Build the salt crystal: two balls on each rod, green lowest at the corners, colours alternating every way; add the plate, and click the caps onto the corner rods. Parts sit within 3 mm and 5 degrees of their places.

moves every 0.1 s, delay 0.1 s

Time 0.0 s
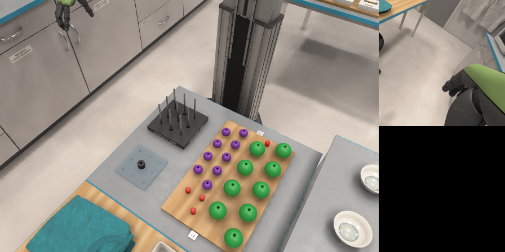C553 R396662493500600500435500424096t515488623i521606624m504606625r487607622e422553551

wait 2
Ri501500500r500489501
Ri502500500m501500500r500458494
Rm502500500r502436467
Rm502500500r503448447
Ri501500500r502477457
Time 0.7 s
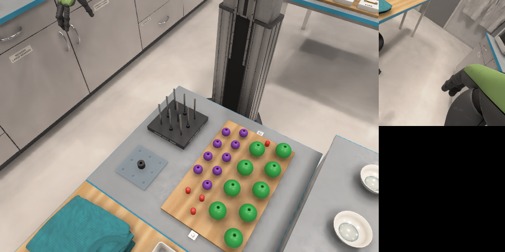C553 R396662493500600500435500424096t515488623i523605624m505606625r488563614e422553551

Rr501496478
Rr500499493
Rr500500495
B500500503
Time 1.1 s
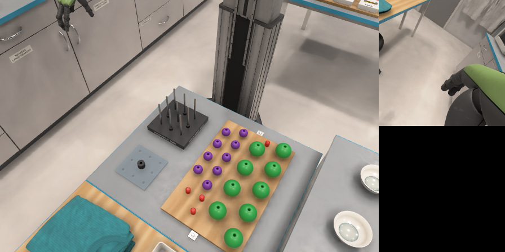C553 R396662493500600500435500424096t515488623i524605624m506606625r490539570e422553551

B500500511
B500500523
R500500498 B500500534
B500500544
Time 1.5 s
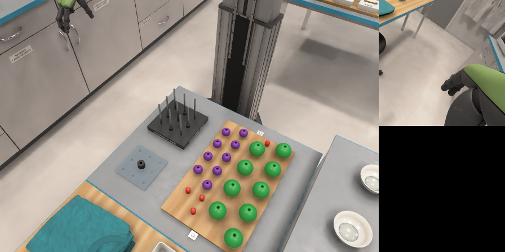C553 R396662490500600500436500423096t515488623i524605624m506606625r490540567e421553547

R501500498 B500500553
B500500561
B500500569
B500500574
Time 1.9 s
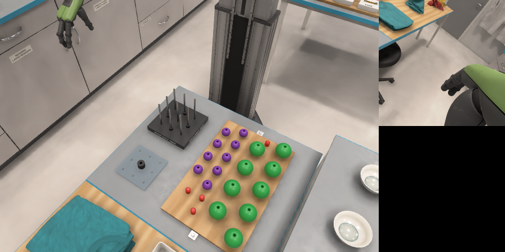C553 R402662469500600500448500415096t515488623i524605624m506606625r490540566e418552527

R501499499 B500500578
B500500580
B500500581
B500500579
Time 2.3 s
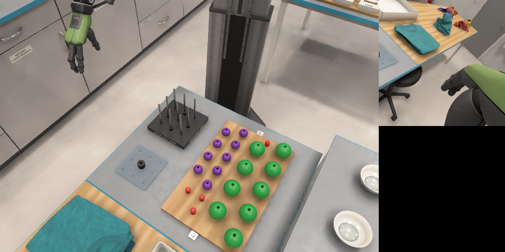C553 R419662434500600500471500404096t515488623i524605624m506606625r490540566e419552498

B500500577
R500500500 B500500572
B500500566
B500500559
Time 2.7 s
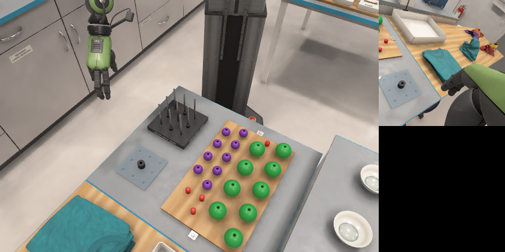C553 R438662410500600500491500400096t515488623i524605624m506606625r490540566e427552469

B500500551
B500500541
R499500501 B500500531
B500500520
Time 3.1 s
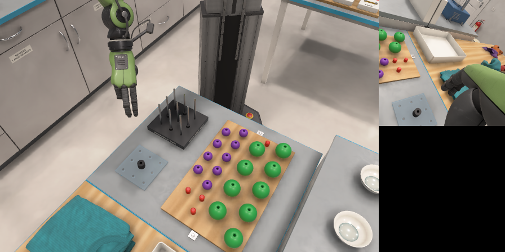C553 R460662392500600500509500400096t515488623i524605624m506606625r490540566e436552452

R499500501 B500500509
R499500501
hold
hold
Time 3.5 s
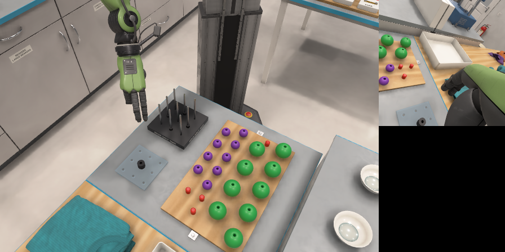C553 R464662389500600500512500401096t515488623i524605624m506606625r490540566e439553448

hold
hold
R492496496497501501500t500507501i500490501m500493500
R481492492493502502500t500512501i500485501m500488500
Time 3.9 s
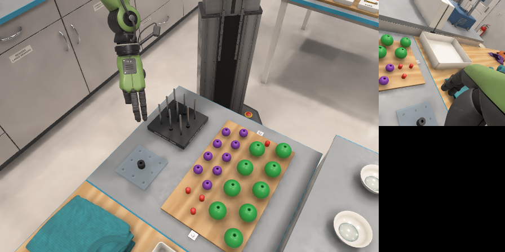C553 R464662390500600500512500401096t515488623i524605624m506606625r490540566e439553448

R466488489488504504500t500512501i500486500m500488500
R455485489485507506500t500513500i500489500m500488500
R449487491484509507500t500512500i500488500m500488500
R448492495485510508500t500513500i500487500m500488500
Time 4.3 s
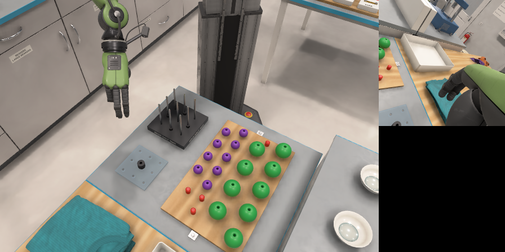C553 R451657385494599485507485401074t515501624i524589625m506593625r490540566e430559461

R450502501487511508500t500512500i500488500m500488500
R455512505489513508500t500511500i500495500m500489500
R467526508492514507500t500503500i500497500m500495500
R482537507496513505500t500502500m500496500
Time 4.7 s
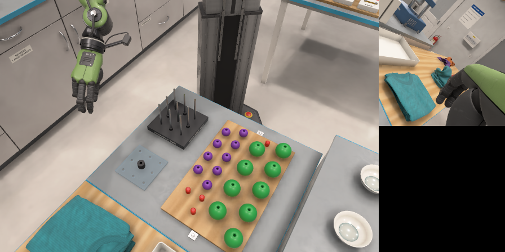C553 R431656383481593470495468405047t515515624i524575625m506579625r490540566e423582483

R502546503500510503500m500499500
R519549497503507500500t500507499i500496499m500496499r500500498
R532546492505504498500t500501500i500499500m500499500r500500499
R538540489505502497500t500507499i500496500m500496499r500500499
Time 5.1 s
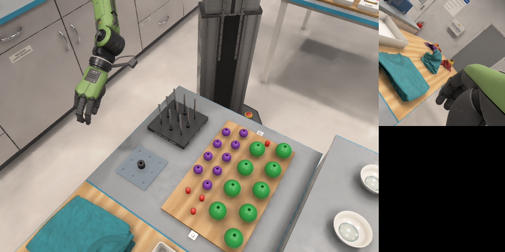C553 R427675386470591471480465409039t515519624i524573625m506574625r490540566e435619493

R542534489505500497500t500499500i500502500m500501500r500500501
R545530488505498497500
R548525487505496496500
R551521486505495496500
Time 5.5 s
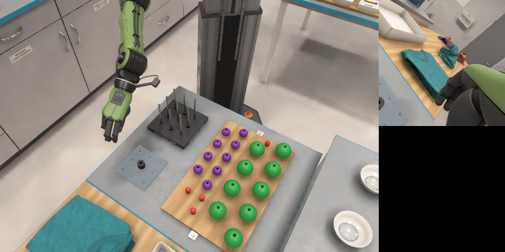C553 R444691381475594479478473406036t515522624i524572625m506573625r490540566e454640487

R552518486504494496500
R552515486503494496500
R553512486503493496500
R554509485503493496500
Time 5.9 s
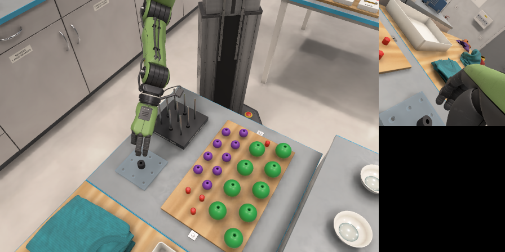C553 R466699375482597483485480403038t515521624i524573625m506573625r490540566e472649480

R555507485503492496500
R556505486502491496500
R555503487502491497500
R555502487501491497500
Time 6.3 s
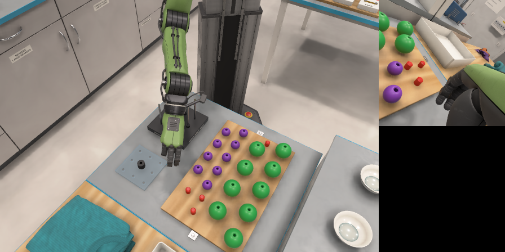C553 R486702369488598485494484401038t515521624i524573625m506573625r490540566e488653473

R556502487501491497500
R555504489501491497500
R543507492500493498500
R528510496500495498500
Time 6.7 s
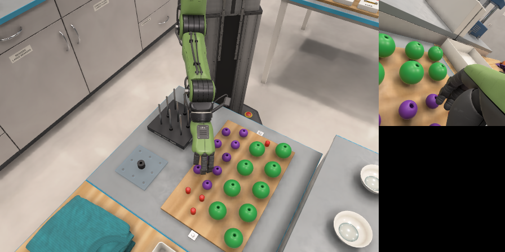C553 R513703363495599486508486401038t515521624i524573625m506573625r490540566e502653466

R514507499
R505503500
hold
hold
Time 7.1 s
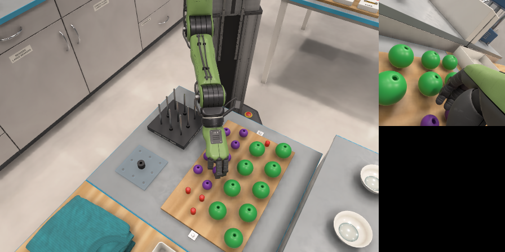C553 R520706362497599486513486402038t515521624i524573625m506573625r490540566e507652464

hold
hold
R499506502
R499512503
R499514503
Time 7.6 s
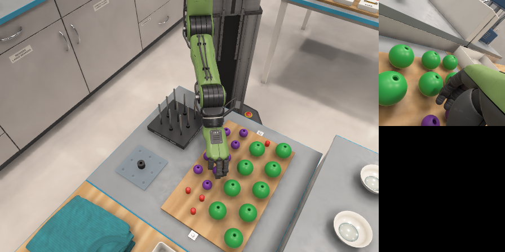C553 R520707362498599486512486402038t515521624i524573625m506573625r490540566e507652465

R499512501t500503500i500497500m500497500
R500508500t500511500i500489500m500489500
R500504499
Rt500501500i500501500m501500500
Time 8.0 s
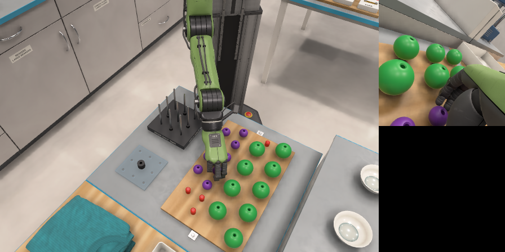C553 R520712363497599486512486402031t515524624i524570625m506570625r490540566e507652464

Rt501506498i499500499m500501499r500500499
Rt502513496i499496498m500497498r500500497
R500499500t502515496i499492498m500493498
R500490500m500494498r500500497
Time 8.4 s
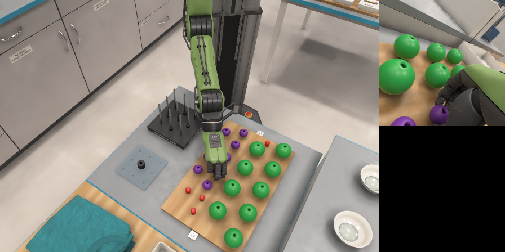C553 R520712363497599486512486402025t515528624i523568625m506567625r490540565e507652464

R499480502t501514497i499491499m500493498r500500497
R495468512500501500500
R490461523500502500500t501514496i499491498r500500497
R485461533500503500500r500501497
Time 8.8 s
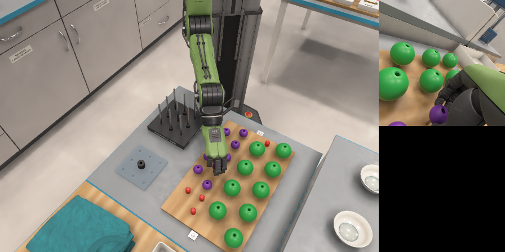C553 R519705365497599486512486402024t515528624i524568625m506566625r490540561e506653468

R482467540500503500500
R481471544500504500500i499492498r500501497
R480475545500504500500
R479478547501505501500
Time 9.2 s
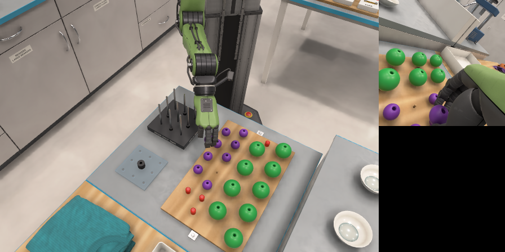C553 R512690381496599485507485401023t515528624i524567625m507566625r490541558e499657483

R478481548501505501500r500501499
R478483549500505500500
R478486550500504500500
R478491550500503500500
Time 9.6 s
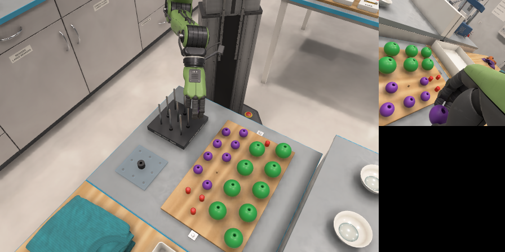C553 R504682398495599485501485401023t515528624i524567625m507566625r490542556e486655501

R478496548501502500500
R484503536
R490509522501499499500
R496508510
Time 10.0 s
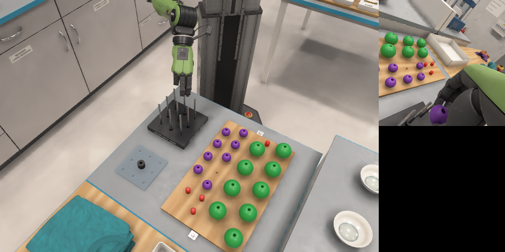C553 R495678419494599485497485401023t515528624i524567625m507566625r490542556e468645518

hold
hold
hold
R500504501
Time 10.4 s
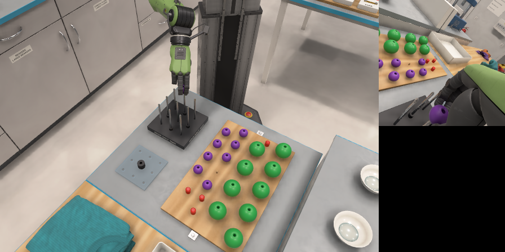C553 R493681423495599486497486401023t515528624i524567625m507566625r490542556e465643521

R500508501501499500500
R501512500
R501515500500498500500
R500522500500498500500
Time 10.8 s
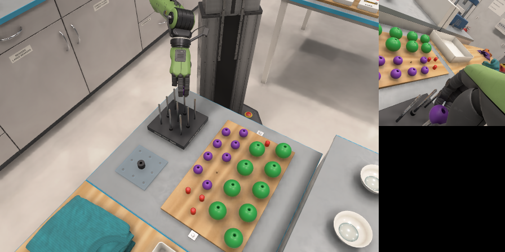C553 R493684423495599487498486401023t515528624i524567625m507566625r490542556e467644522

R499529500500498500500
R499532500500498500500
R500532500500498500500
R500529500500498500500
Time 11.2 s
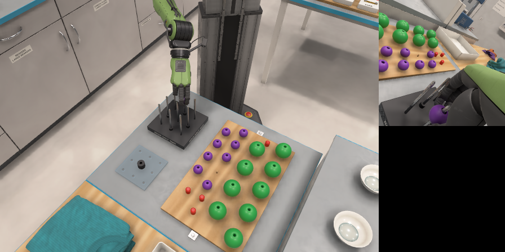C553 R493695423496599486501486401023t515528624i524567625m507566625r490542556e471645524

R500523500t502511497i499494498m500495498r500501500
R500513500t501504499i500498499m500498499
Rt500499500i500501500m500501500r500499500
Rt500498500i500502500m500502500r500499500
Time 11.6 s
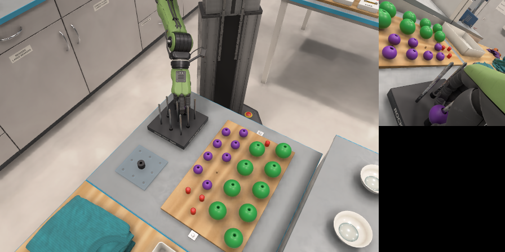C553 R493705423496599486503486401024t515528624i524568625m507566625r490543556e475647524

Rt500497500i500503500m500503500
Rt500498500
Ri500501500
Rt500499500m500501500r500499504
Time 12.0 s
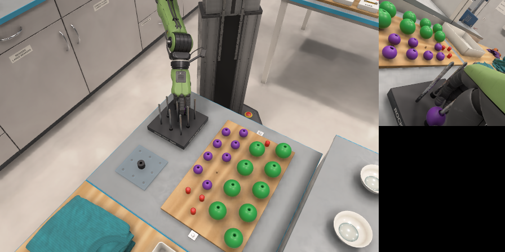C553 R493705423496599486503486401030t515525624i524571625m507569625r490542556e475647524

Rt500499500r500499505
Rr500500507
Rt500499500r500499506
R500498500i499500500
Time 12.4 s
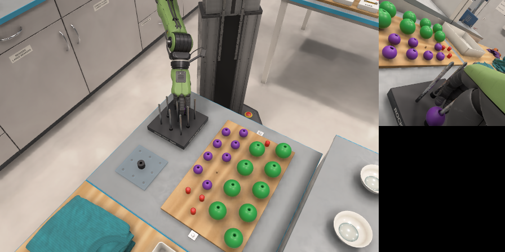C553 R493705423496599486503486401031t515524624i524571625m507570625r490541561e475647524

R500490500m500501500r500499503
R500479500500501500500
R500464500500502500500
R501453499500503500500
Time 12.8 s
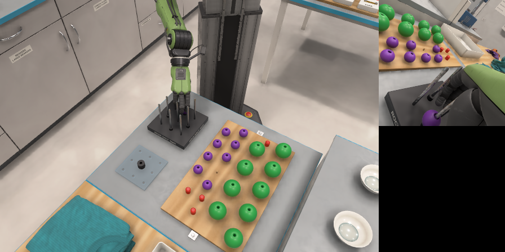C553 R493700423496599486502486401032t515523624i523571625m507571625r490540566e473646524

R506451494500503500500
R512459486499502501500t500497500i500502500m500502500
R522479474500499501500
R531498463500495502500
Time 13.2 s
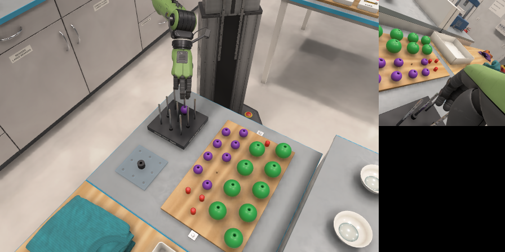C553 R495682420495599486499486401033t515523624i523571625m507571625r490540566e470646519

R535512459500492501500
R534518460500491501500
R531524463500491501500
R529529466499491501500
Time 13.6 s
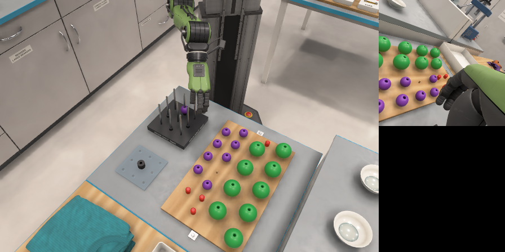C553 R509684404494599486509486401037t515521624i523573625m507573625r490540566e493656505

R526535470499492501500
R522539474499494501500
R514535484
R507526493500498500500
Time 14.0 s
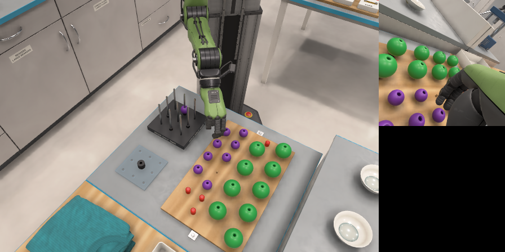C553 R520699391494599485520486403037t515521624i523573625m507573625r490540566e505658493

R501515499
R500505500
hold
hold
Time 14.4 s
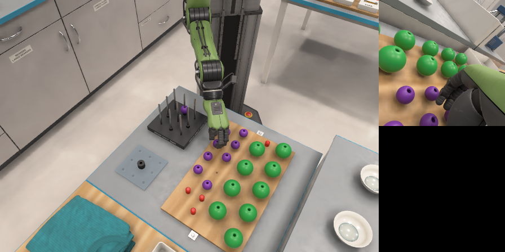C553 R521706389494599485522486403037t515521624i523573625m507573625r490540566e506658491

R500507501
R500513501
R500515501
R500512500t500504500i500497500m500497500
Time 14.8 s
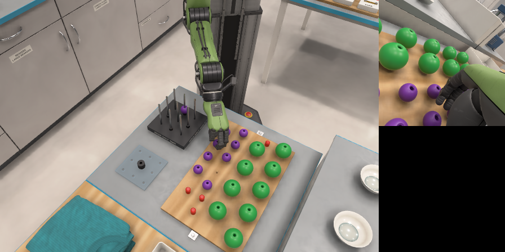C553 R522709389494599485522486403037t515521624i523573625m507573625r490540566e506658491

R500508500t500511500i500489500m500489500
R500504500i500489500
Rt500504500i500499500m499499500r500500499
Rt501509497i499498498m499499498r500500497
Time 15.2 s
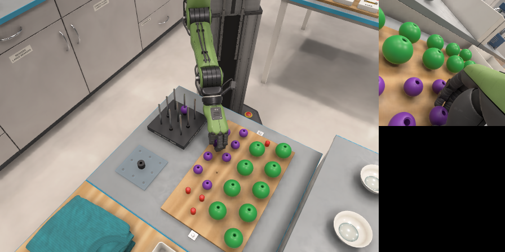C553 R522712389494599485522486403025t515526624i524566626m507566625r490540566e507658491

Rt502516495i499495498m499496497
R500499500i499493498r500500497
R500492500t501514496i499491498m500493498r500500497
R500483500499501500500
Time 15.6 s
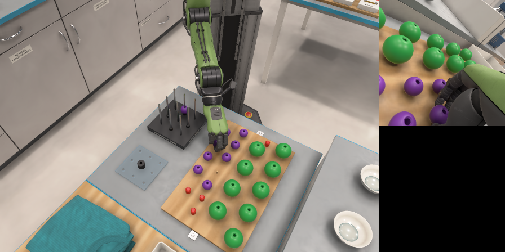C553 R522712389494599485522486403024t515529623i524568625m506567624r490540563e507658491

R497469502499502499500r500500497
R492458505500503499500i499491498r500501497
R485455510501504500500
R479458516501506500500
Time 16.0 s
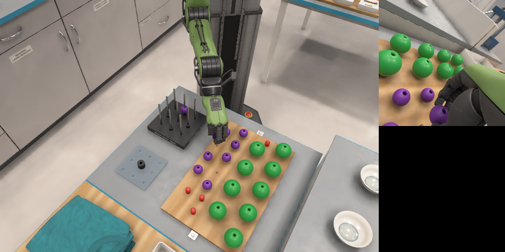C553 R521703390495599484520485403023t515529623i524568625m506566625r490540560e505658493

R473465520500508500500r500501498
R467470523500509500500
R463476526500510501500
R461481527500510501500r500501499
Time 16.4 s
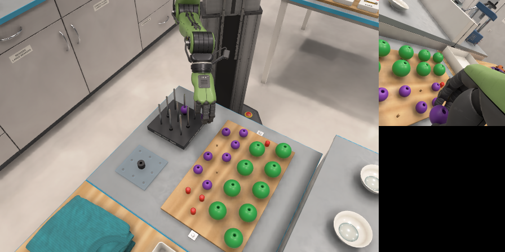C553 R511686397494599485511485402023t515529623i524568625m506566625r490541557e494657499

R460487528500510501500
R459492529500510501500
R458498529500508501500
R460502527500506500500
